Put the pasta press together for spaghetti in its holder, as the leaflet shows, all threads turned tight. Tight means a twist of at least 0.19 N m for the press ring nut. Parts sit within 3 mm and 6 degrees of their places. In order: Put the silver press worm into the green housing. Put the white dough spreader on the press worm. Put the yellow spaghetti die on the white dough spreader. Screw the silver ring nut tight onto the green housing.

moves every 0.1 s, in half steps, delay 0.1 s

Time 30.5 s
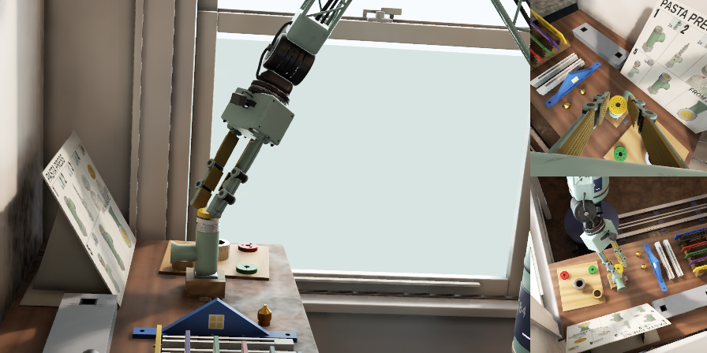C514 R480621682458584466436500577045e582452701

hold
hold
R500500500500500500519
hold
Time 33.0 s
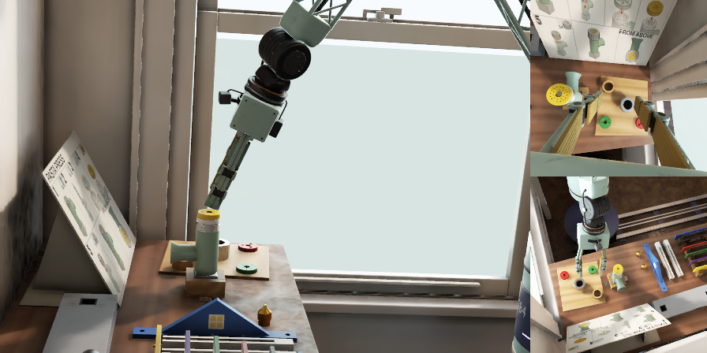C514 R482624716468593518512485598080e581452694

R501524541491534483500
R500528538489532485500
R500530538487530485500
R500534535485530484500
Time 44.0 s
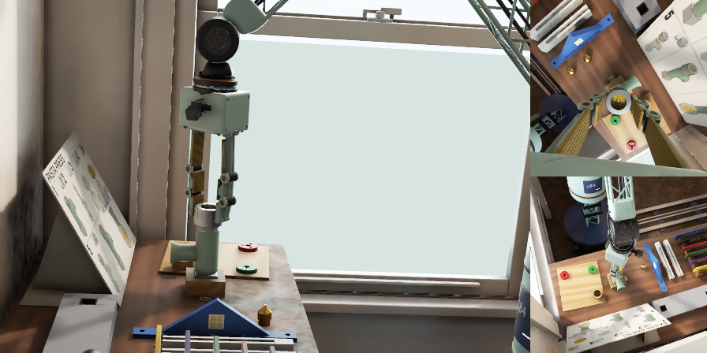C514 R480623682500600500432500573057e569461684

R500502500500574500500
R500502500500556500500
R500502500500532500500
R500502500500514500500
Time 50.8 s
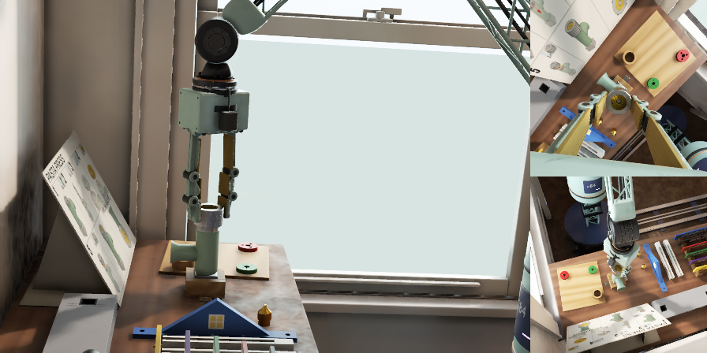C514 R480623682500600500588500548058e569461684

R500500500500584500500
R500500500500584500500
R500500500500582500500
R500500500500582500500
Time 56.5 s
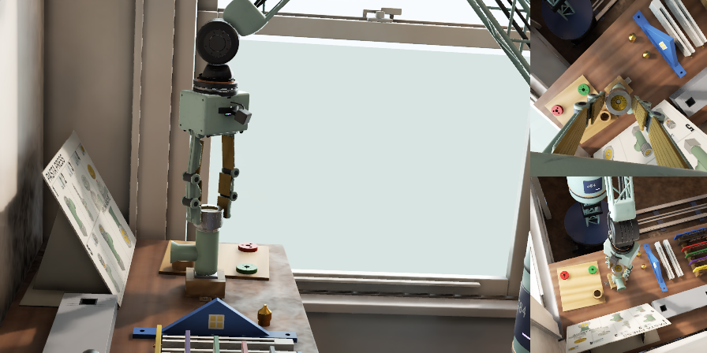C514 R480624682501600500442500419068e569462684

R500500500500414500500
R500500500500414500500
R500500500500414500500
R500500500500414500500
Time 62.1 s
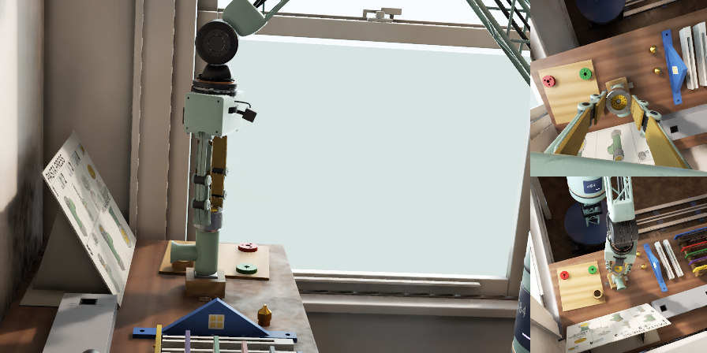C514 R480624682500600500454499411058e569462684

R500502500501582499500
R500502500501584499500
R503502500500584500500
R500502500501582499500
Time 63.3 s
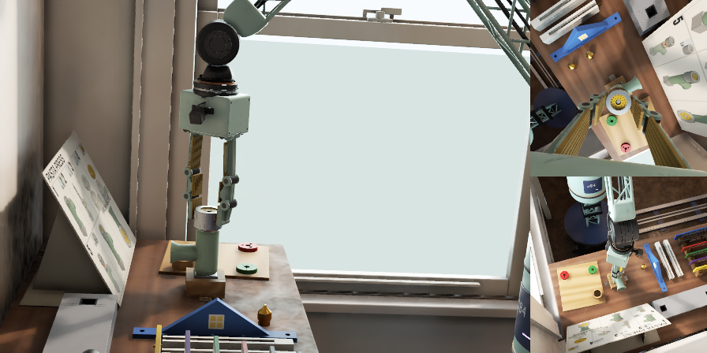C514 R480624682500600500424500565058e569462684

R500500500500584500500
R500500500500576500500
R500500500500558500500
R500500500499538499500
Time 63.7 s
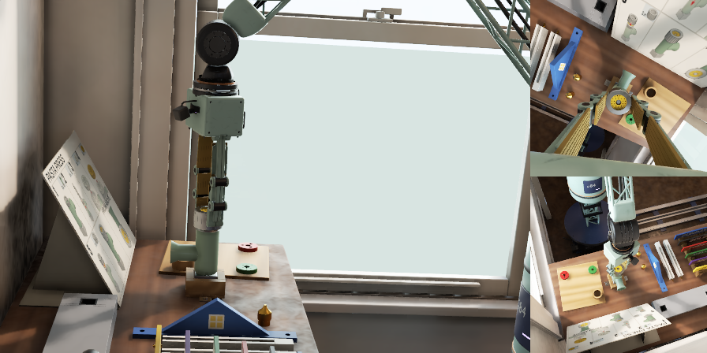C514 R480624682500600500468500595058e568462684

R500500500500520500500
hold
hold
R500500500499498499510
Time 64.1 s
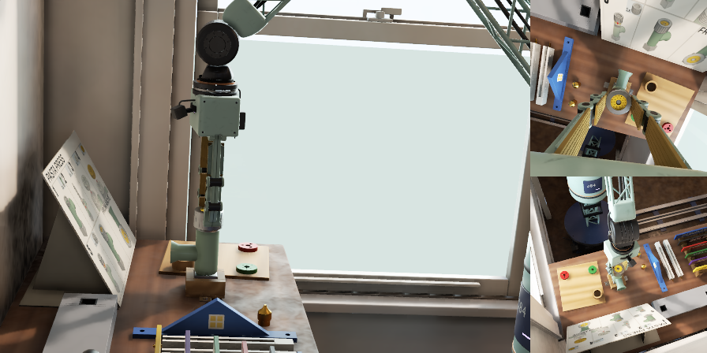C514 R480624682500600500477500597058e568462684

hold
R500500500500500500500
hold
R500500500500498500500
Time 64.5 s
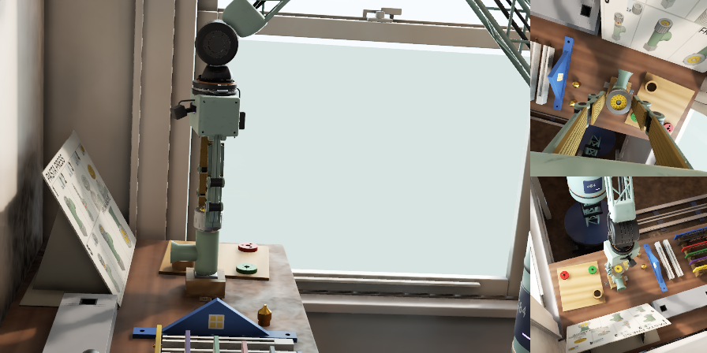C514 R480624682500600500476500597068e568462684

R500500500500472500500
R500500500500438500500
R500500500500418500500
R500500500500414500500
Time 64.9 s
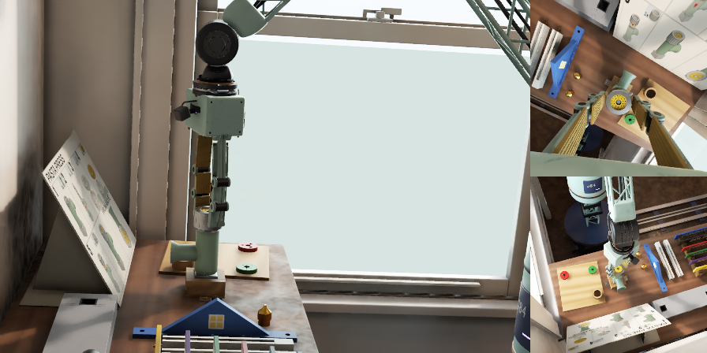C514 R480624682500600500443500582068e568462684

R500500500499414499500
R500500500499414499500
R500502500500414500500
R500500500500414500500
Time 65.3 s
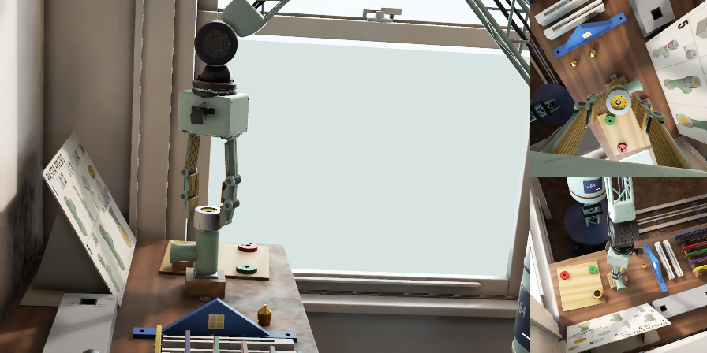C514 R480625682501600500406500533068e568462684

R500500500500414500500
R500500500500414500500
R500500500500414500500
R500500500500422500500
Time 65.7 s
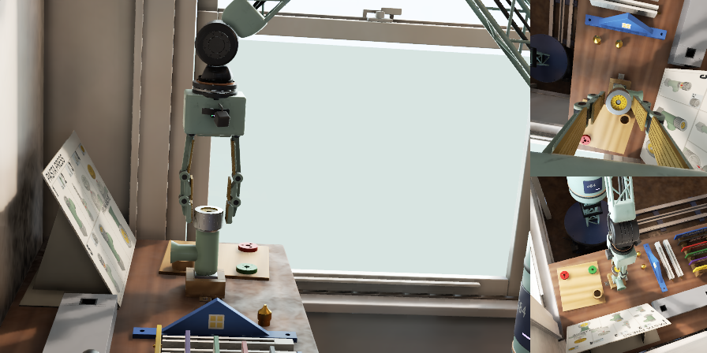C514 R480624682500600500404500472068e568462684

R500500500500438500500
R500500500500460500500
R500500500500482500500
hold
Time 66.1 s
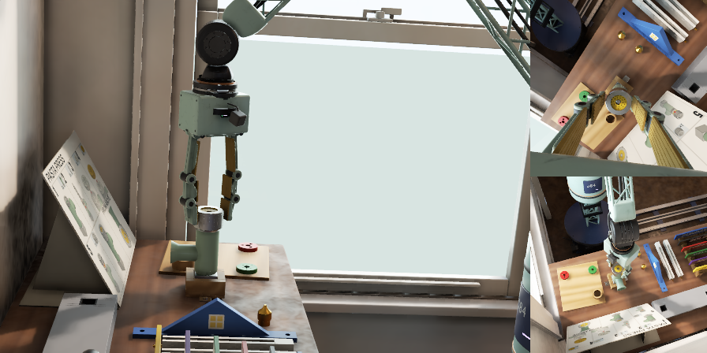C514 R480625682500600500418500442068e568462684

hold
R500498500500500500460
R500500500500500500460
R500500500500500500460
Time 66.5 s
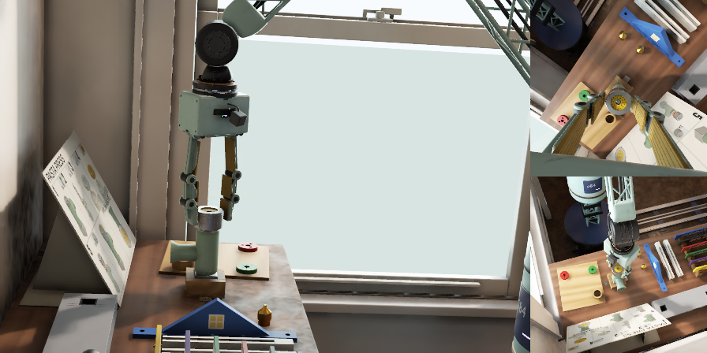C514 R480624682500600500418500442060e568462684

R500500500500500500460
R500500500500500500490
R500500500500500500490
R500500500500514500490
R501500501500546500500
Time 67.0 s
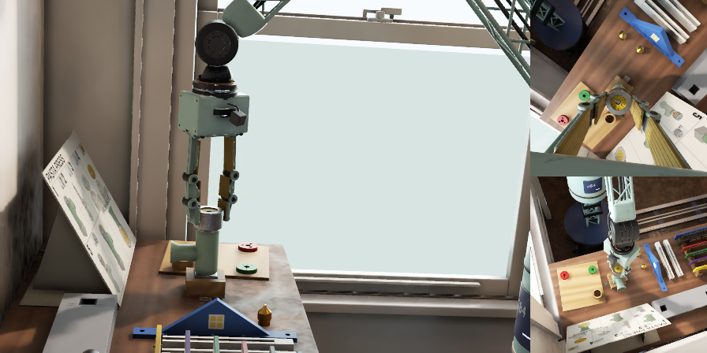C514 R480624682500600500416500445058e568462683

R501500501500574500500
R500500500500584500500
R500502500500586500500
R500502500500586500500
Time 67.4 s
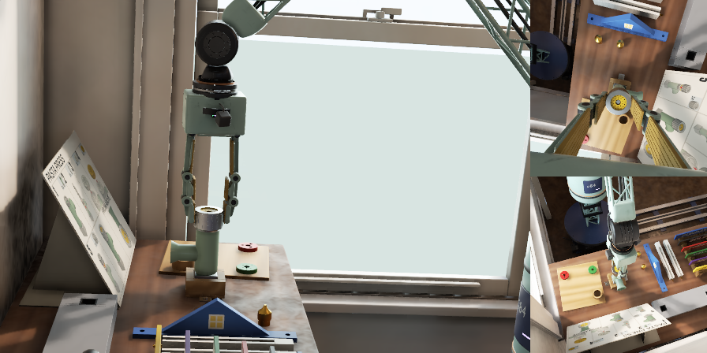C514 R480625682500600500400500499058e568462684

R501500501500586500500
R501500501500572500500
R501500501500552500500
R501500501500540500500
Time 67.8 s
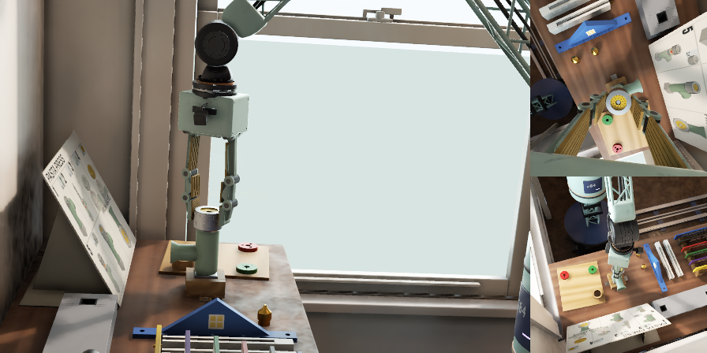C514 R480625682500600500412500548058e568462684

R500500500500538500500
R500500500500538500500
R501500501500538500500
R501500501500538500500
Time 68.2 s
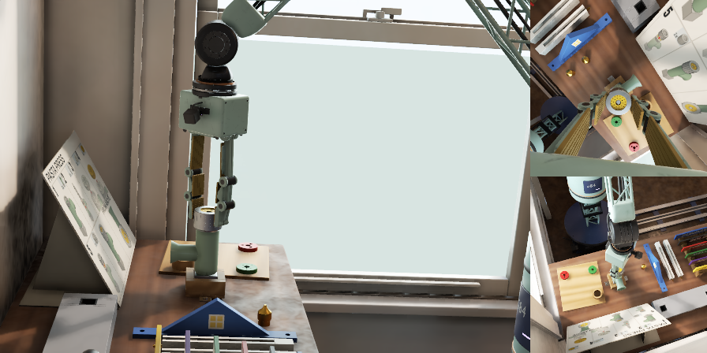C514 R480625682500600500428500569058e568462684

R500500500500540500500
R499500499500534500500
R500500500500524500500
R500500500500516500500
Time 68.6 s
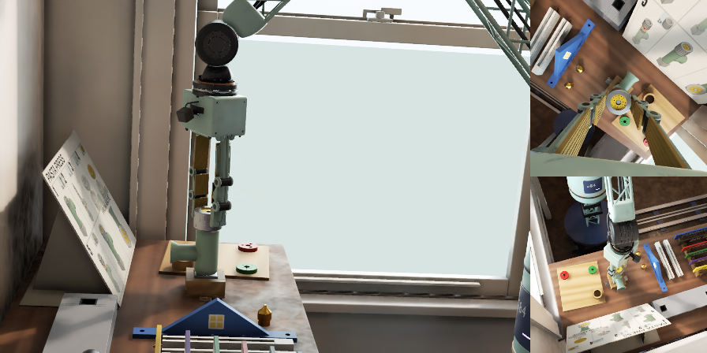C514 R480625682500600500444500583058e568462684

hold
hold
R500500500500504500522
hold
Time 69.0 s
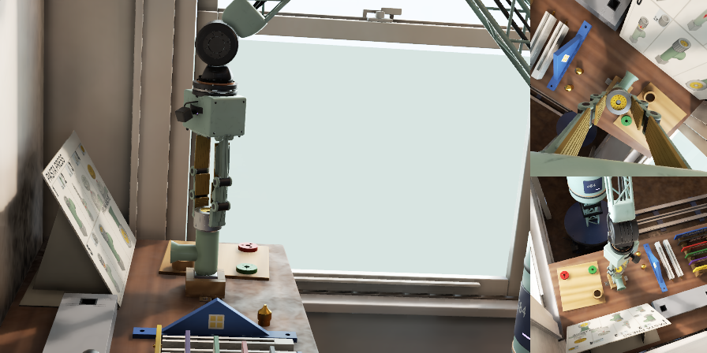C514 R480625682500600500446500584057e568462684

hold
hold
hold
hold
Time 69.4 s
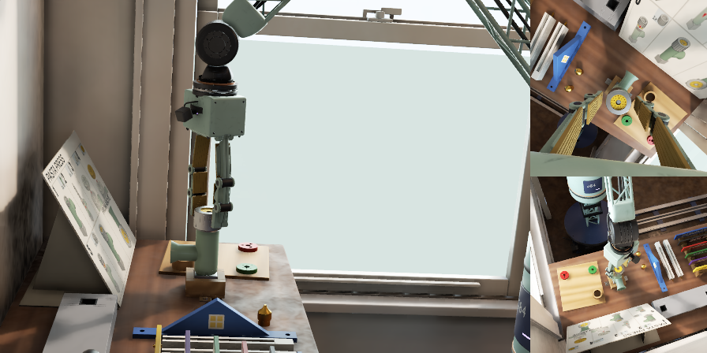C514 R480625682500600500447500585080e568462684

R500500500500500500530
R500486500
R500464500
R508434500
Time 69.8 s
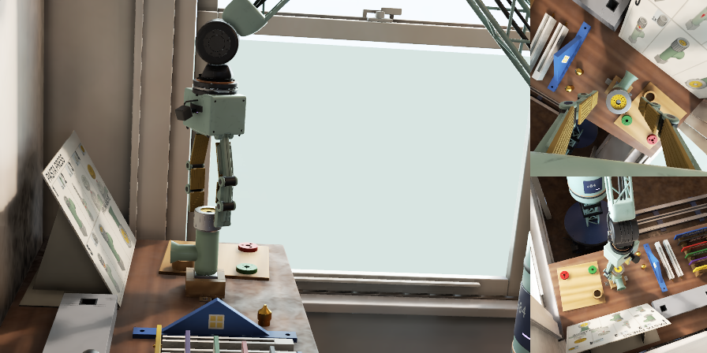C514 R480621682500600500447500585110e570461684

R518412501
R540406501
R561414501
R567436501
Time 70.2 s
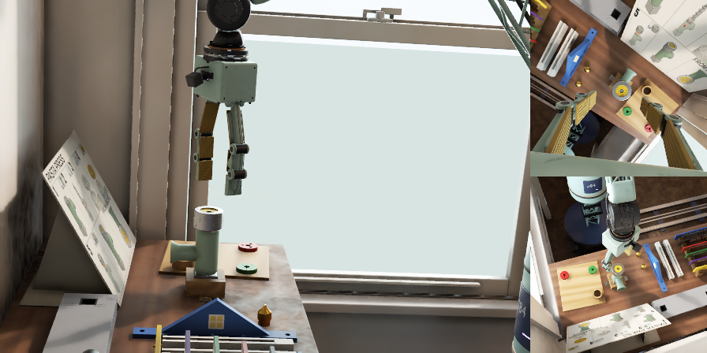C514 R487604682499600500447500585110e584450684

R554454500
R530476500
R513492501
R503500500
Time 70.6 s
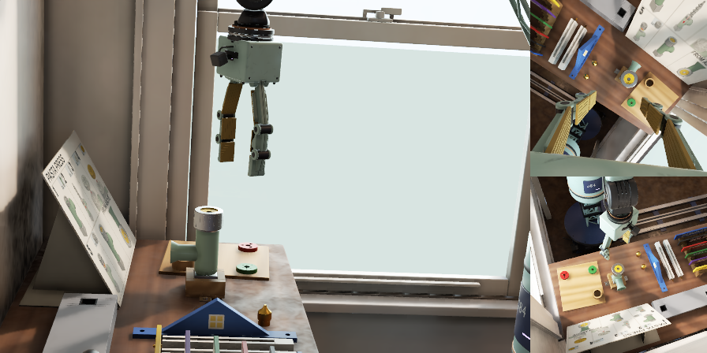C514 R495597682499600500447499585110e593445684

hold
hold
hold
hold
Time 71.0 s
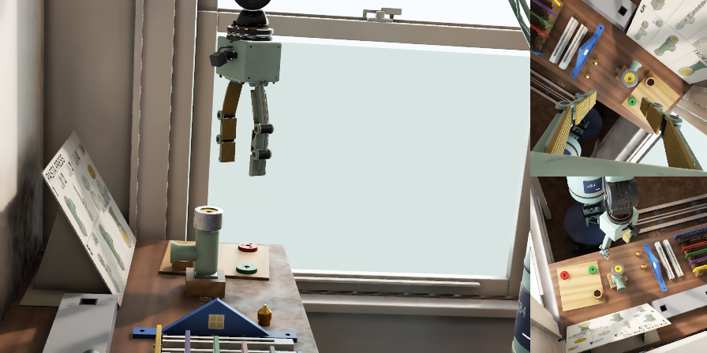C514 R495597682500600500447500585110e592445684

hold
hold
hold
hold
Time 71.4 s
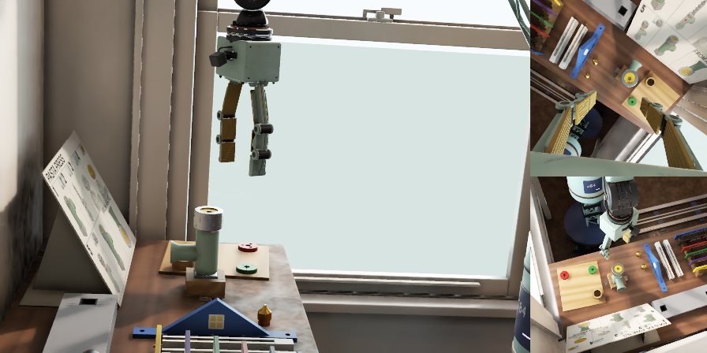C514 R495597682500600500447500585110e592445684

hold
hold
hold
hold
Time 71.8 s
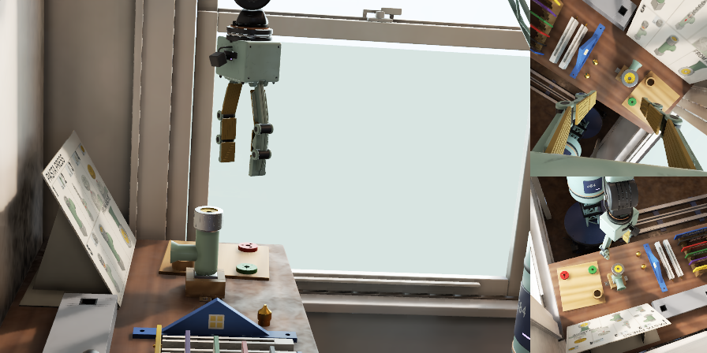C514 R495597682500600500447500585110e592445684

done
